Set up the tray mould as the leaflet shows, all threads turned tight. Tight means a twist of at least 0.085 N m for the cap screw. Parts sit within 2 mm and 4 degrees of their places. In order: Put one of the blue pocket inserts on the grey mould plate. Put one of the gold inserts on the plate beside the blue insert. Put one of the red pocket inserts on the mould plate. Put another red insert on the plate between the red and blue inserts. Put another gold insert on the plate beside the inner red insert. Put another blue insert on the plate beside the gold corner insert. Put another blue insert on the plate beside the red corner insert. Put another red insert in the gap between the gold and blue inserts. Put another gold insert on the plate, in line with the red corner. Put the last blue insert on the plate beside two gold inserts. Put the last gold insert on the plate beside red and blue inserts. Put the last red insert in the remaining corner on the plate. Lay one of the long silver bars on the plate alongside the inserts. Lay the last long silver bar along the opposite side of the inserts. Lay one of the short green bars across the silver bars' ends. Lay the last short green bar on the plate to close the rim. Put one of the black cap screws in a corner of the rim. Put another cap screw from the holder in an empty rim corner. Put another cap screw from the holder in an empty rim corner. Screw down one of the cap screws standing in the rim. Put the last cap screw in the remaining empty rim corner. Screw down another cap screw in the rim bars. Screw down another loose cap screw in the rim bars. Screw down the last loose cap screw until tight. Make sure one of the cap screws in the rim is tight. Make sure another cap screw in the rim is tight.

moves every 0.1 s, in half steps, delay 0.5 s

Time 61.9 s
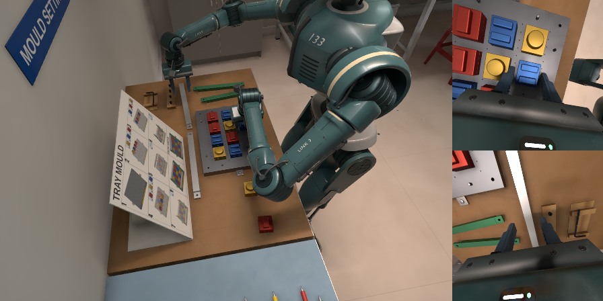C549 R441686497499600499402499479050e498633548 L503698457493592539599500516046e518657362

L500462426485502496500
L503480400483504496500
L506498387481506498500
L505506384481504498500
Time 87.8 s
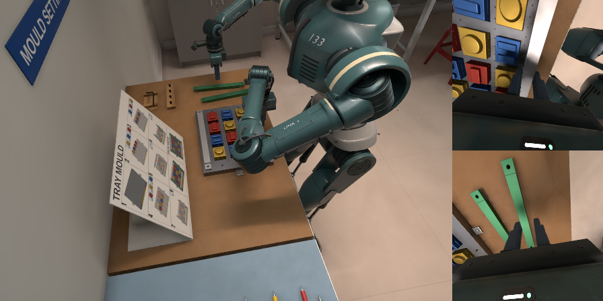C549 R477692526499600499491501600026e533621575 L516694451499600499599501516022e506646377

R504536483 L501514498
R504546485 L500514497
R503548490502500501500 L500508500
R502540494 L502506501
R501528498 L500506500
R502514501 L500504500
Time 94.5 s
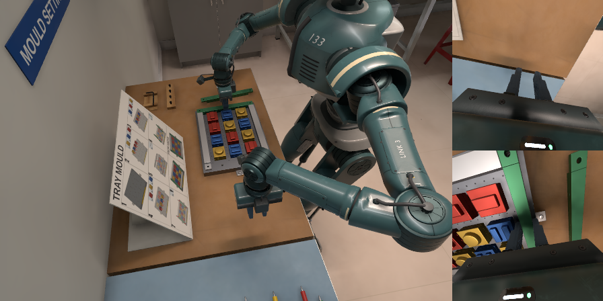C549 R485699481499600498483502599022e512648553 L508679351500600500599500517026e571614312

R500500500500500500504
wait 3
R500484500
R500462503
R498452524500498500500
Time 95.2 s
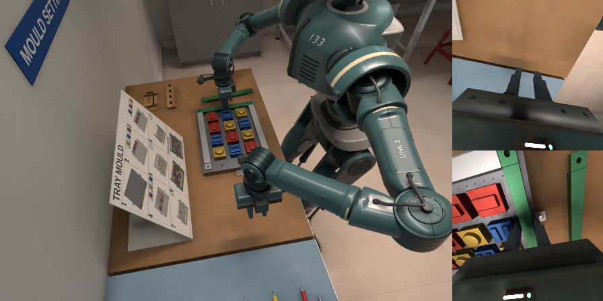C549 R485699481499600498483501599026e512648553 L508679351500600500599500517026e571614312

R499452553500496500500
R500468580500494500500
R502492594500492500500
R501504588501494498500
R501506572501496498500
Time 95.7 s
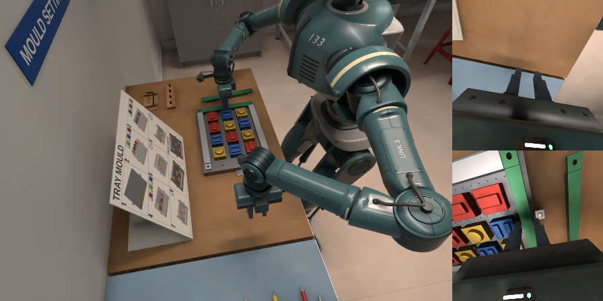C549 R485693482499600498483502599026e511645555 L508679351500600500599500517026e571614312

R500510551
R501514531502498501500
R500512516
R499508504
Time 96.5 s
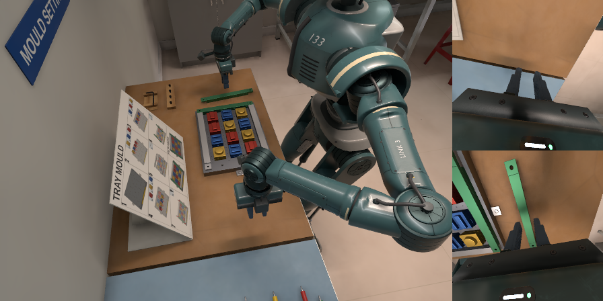C549 R486691510499600499476500597026e528628572 L508679351500600500599500517026e571614312

R504536485
R504546485
R503546490
R502540494
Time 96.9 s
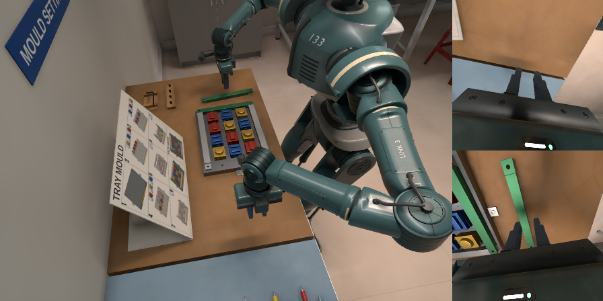C549 R486692510499600499476500597026e528628572 L508679351500600500599500517026e571614312

R501528498
R500514500
hold
hold
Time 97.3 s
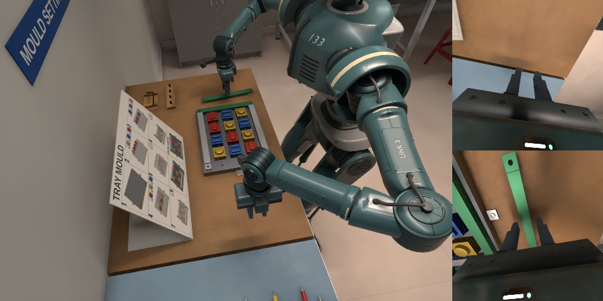C549 R487702507499600499476501597036e527633570 L508679351500600500599500517026e571614312

R500500500500500500464
hold
hold
hold
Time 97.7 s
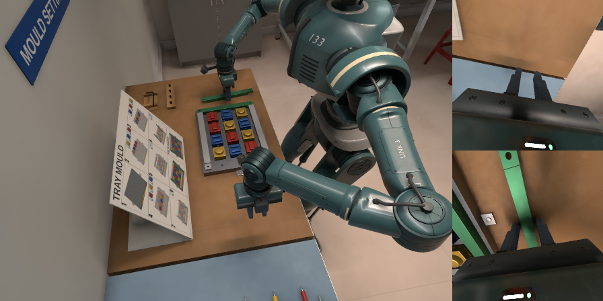C549 R487705507499600499476501597036e527635570 L508679351500600500599500517026e571614312

hold
hold
R500496500
R500478500
R498456499
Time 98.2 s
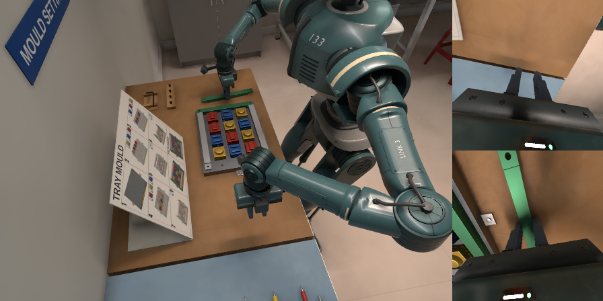C549 R486705507499600499476501597022e527635570 L508679351500600500599500517026e571614312

R502434488500502500500
R504424470
R506438438
R510460408498502499500
R510480391e425558425
R512494389500502500500
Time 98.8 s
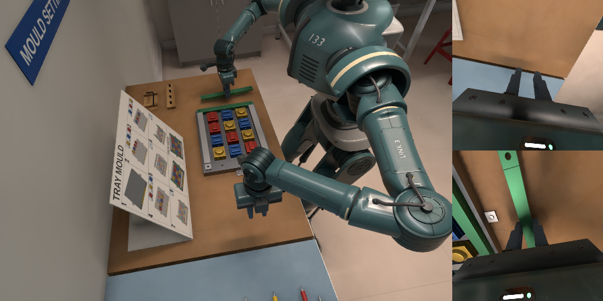C549 R487698506499600499477501597022e526632570 L508679351500600500599500517026e571614312

R512498389500504500500e428542404
R510498388e425514405
R510498388e424488403
R512498389498502499500e433482401
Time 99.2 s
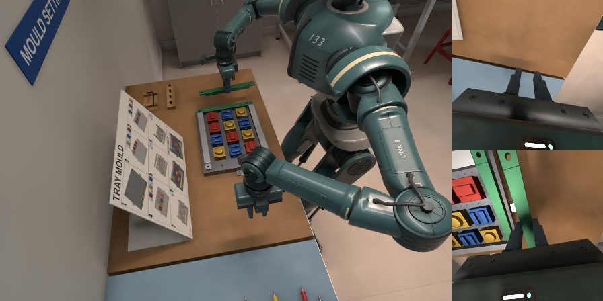C549 R488686491499600498478501598022e514641559 L508679351500600500599500517026e571614312

R512498389498504499500e443480398
R512498389e458490389
R512498389499502502500e473502389 L500500500
R512498392
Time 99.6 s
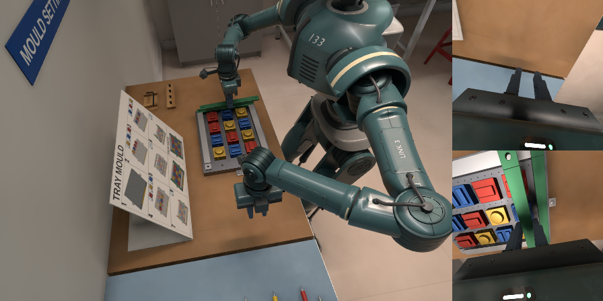C549 R491686466499600499480501598022e497645538 L508679351500600500599500517026e571614312

R511500393500502500500
R510502401
R508510417497502500500
R506518435
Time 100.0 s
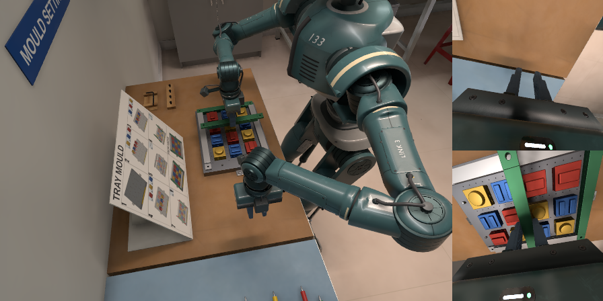C549 R494686438499600499482501598022e487643513 L508679351500600500599500517026e571614312

R505526465
R502528488
R500520500
R500508500
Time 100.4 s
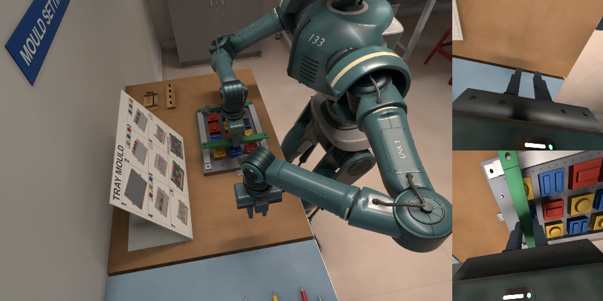C549 R496686419499600499483501599022e487643491 L508679351500600500599500517026e571614312

R500502500
hold
hold
hold
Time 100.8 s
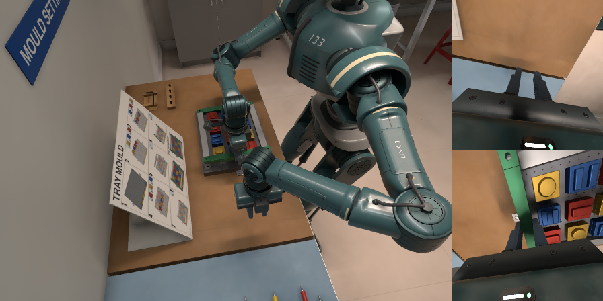C549 R496692412499600498484502599022e489645488 L508679351500600500599500516026e571614312

hold
R501506498503500492500
R504512498504500485500
R504514498
R500512500
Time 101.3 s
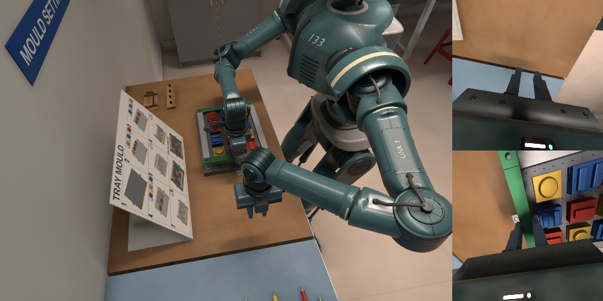C549 R496693412499600498484502599022e489646488 L508679351500600500599500517026e571614312

R498506503
R495502503
R496504502
R497508500
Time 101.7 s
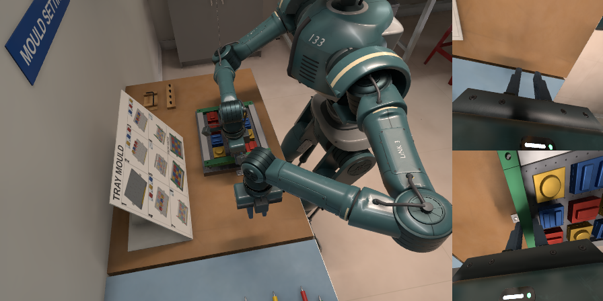C549 R497695411506600500484501599022e490647487 L508679351500600500599500517026e571614312

R496508499500500503500
R495506496501500506500
R495508496501500506500
R494508498498500506500
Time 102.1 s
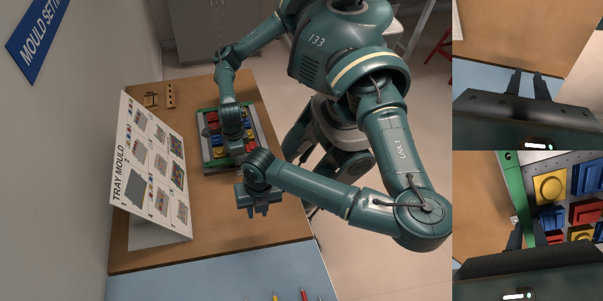C549 R496696412506600500483501599022e490647487 L508679351500600500599500517026e571614312

R496510499498500506500
R497510500498500506500
R497508500
hold
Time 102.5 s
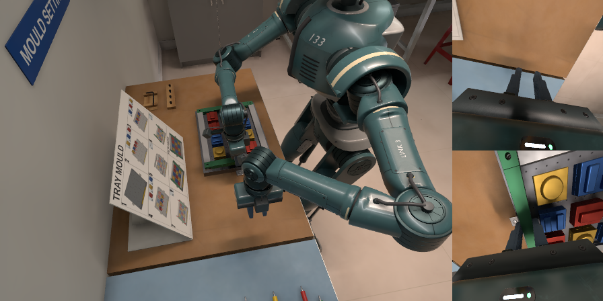C549 R497697412502600500484500599022e490647487 L508679352500600500599500517026e571614312

hold
R500500500
hold
hold
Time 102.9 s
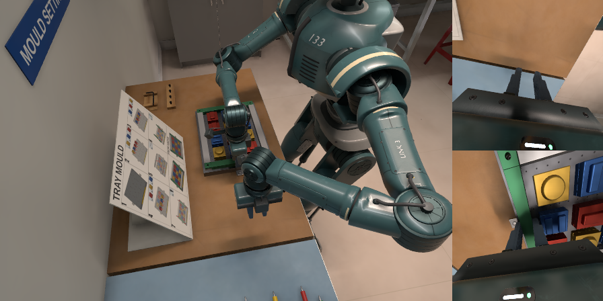C549 R497699412499600499484501599022e490648487 L508679351500600500599500517026e571614312

hold
R500500500500500500510
R500500500500500500504
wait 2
R500492500
R500472500
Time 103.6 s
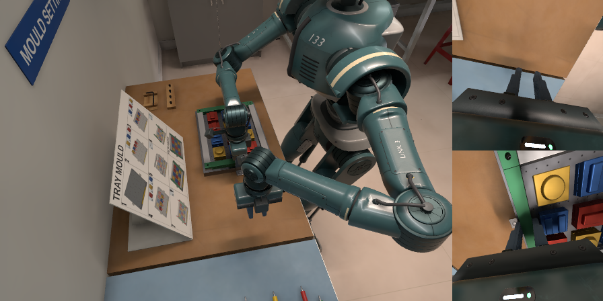C549 R496699412499600499484501599030e490648487 L508679351500600500599500517026e571614312

R493456509
R475450534
R457458558
R443478578
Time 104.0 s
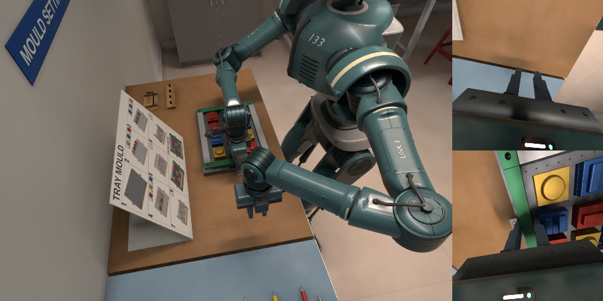C549 R497698412499600499484501599026e490648487 L508679351500600500599500517026e571614312

R436494587
R433502590
R435504588
R433504590
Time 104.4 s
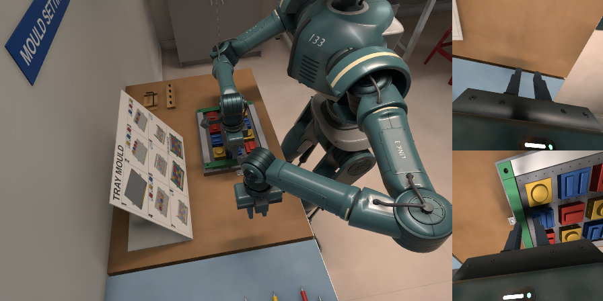C549 R491688419499600499484501599026e487643494 L508679351500600500599500517026e571614312

R432504592
R435504588
R433504590
R433504590
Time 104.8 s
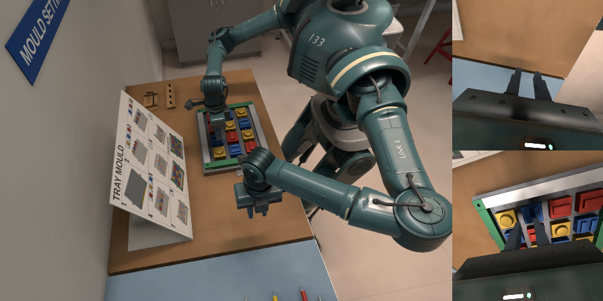C549 R477688438499600499484501599026e486640514 L508679351500600500599500517026e571614312

R433504590
R433504590
R433504587
R432504589
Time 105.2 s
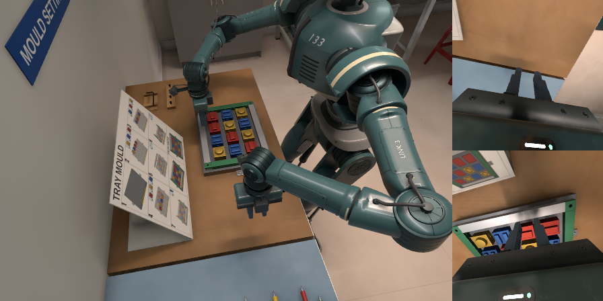C549 R462689459499600499483501599026e489637530 L508679351500600500599500517026e571614312

R433504590
R436504587
R442504579
R451506568
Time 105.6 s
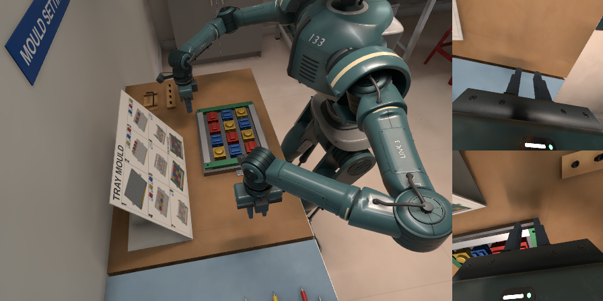C549 R447690478499600499483501599026e492634539 L508679351500600500599500517026e571614312

R462506551
R474510533
R485512519
R494510508
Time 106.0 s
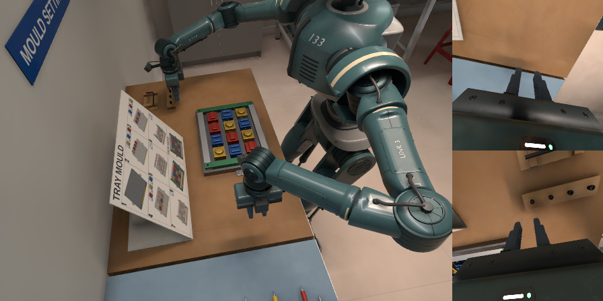C549 R432691497499600499483501599026e493631543 L508679351500600500599500517026e571614312

R499506502
hold
hold
hold
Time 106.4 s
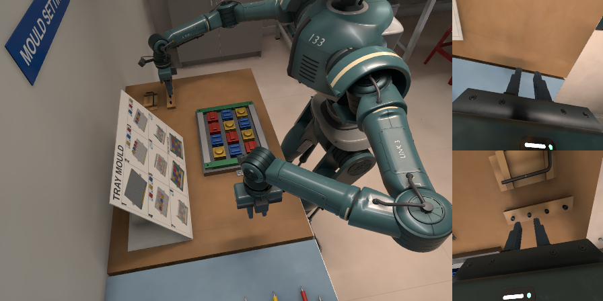C549 R426693506499600499483501599026e493631542 L508679351500600500599500517026e571614312

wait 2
R498516499
R496530499
R496532499
R498524499
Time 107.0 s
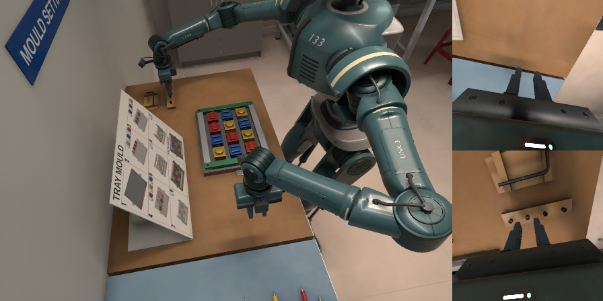C549 R426694506499600500483500599026e493631541 L508679351500600500599500517026e571614312

R500514500
R500504500
hold
hold
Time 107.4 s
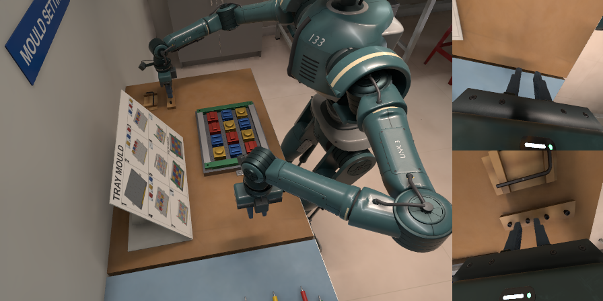C549 R425699506499600499483500599026e492633540 L508679351500600500599500517026e571614312

R500500500500500500474
hold
hold
hold
hold
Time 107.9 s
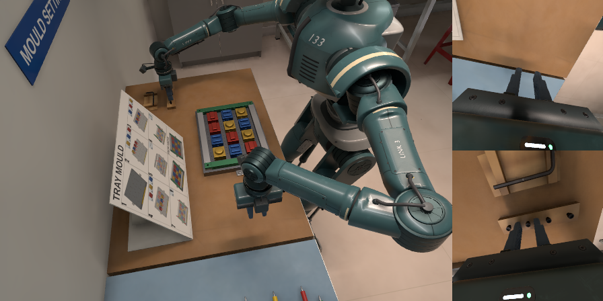C549 R425700506499600499483500599026e492634539 L508679351500600500599500517026e571614312

hold
R500496500
R500476500
R501452498
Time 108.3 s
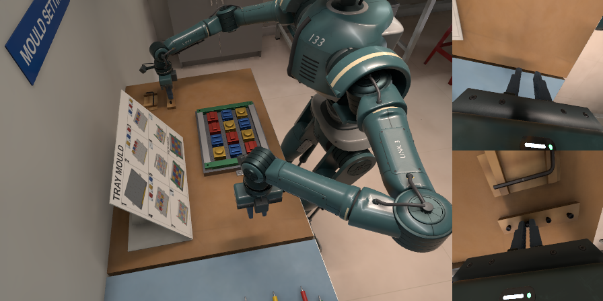C549 R425700506499600499483500599009e492634539 L508679351500600500599500517026e571614312

R516432487
R532426469
R554444448
R576470430
R586490421
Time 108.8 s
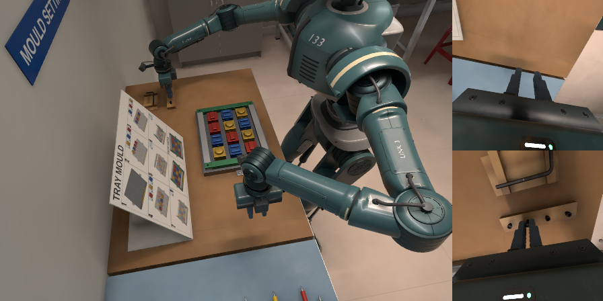C549 R425695506499600500483500599009e492632541 L508679351500600500599500517026e571614312

R588500419
R589502417
R586502418
R586502418
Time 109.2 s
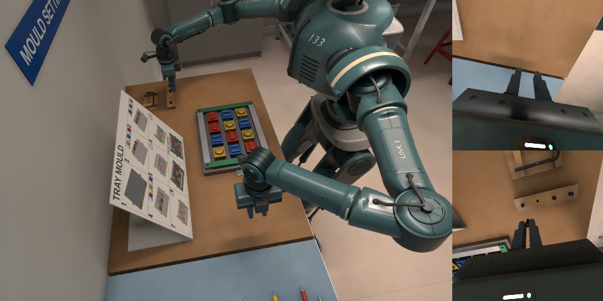C549 R440683493498600500483500599009e494629545 L508679351500600500599500517026e571614312

R589502417
R586502421
R586502421
R586500418
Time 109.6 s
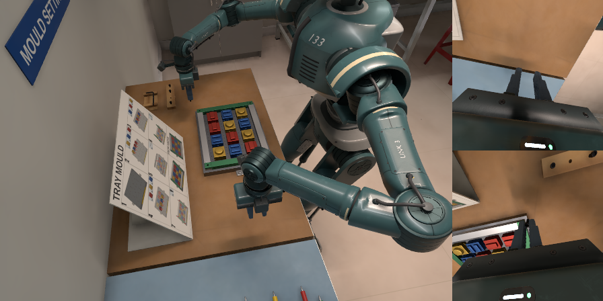C549 R457683477498600500483500599009e494632543 L508679351500600500599500517026e571614312

R588500419
R588500419
R585500419e477496413
R585500419e481490405
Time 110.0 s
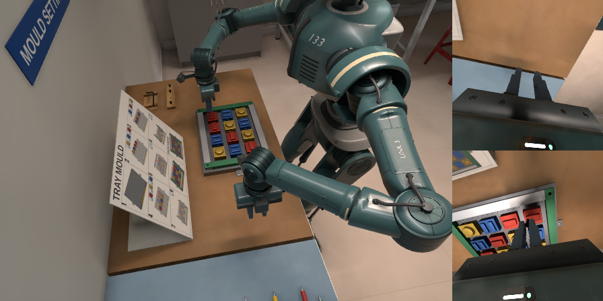C549 R479683457499600499484501599009e490637533 L508679351500600500599500517026e571614312

R585500419e487490400
R585502419e494488395
R580502426
R570506435
